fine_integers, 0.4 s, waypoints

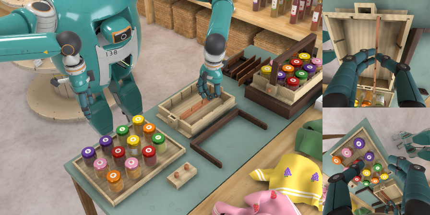R 358 -292 995, 1 1 -100, -86 51 0, 54, tips 0 -36 145, 12 35 146, -12 35 146. L 501 121 869, -12 -1 -99, 99 -1 -12, 0, tips 0 7 144, 12 -8 146, -12 -8 146. Base. Camera 1193 -651 1711, -60 47 -65, 67 74 -8
35755,-29247,99462,-15500,27232,58,5372,0,-3600,14536,1151,3482,14635,-1152,3482,14635,50114,12148,86880,-21767,-21540,1440,0,0,720,14435,1151,-759,14585,-1152,-761,14579,0,0,0

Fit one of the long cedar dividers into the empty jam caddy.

35755,-29239,99468,-15500,27230,61,5347,0,-3632,14540,1152,3520,14640,-1151,3519,14640,50117,12152,85124,-21843,-21611,1567,0,0,-1636,13066,1151,1184,13586,-1151,1153,13561,-20,-38,1
